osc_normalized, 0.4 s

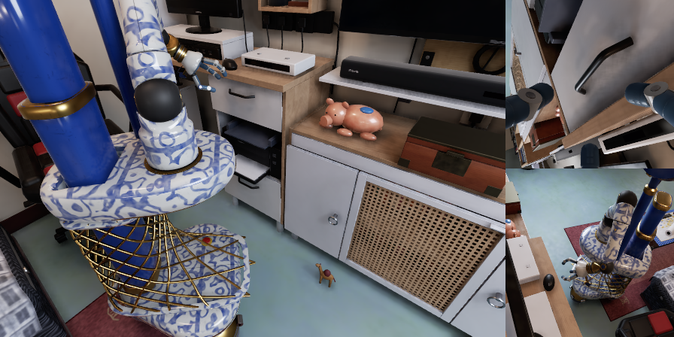R 190 444 845, 75 3 -66, 54 54 65, 69, tips 0 -43 146, 37 21 147, -37 21 147. Camera 258 -631 1200, 4 80 -60, 100 -8 -5

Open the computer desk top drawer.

[0.106, 0.011, -0.097, 0.000, 0.000, 0.000, 0.20, 0.000, 0.045, 0.003, -0.043, -0.025, 0.000, 0.043, -0.028, 0.000]
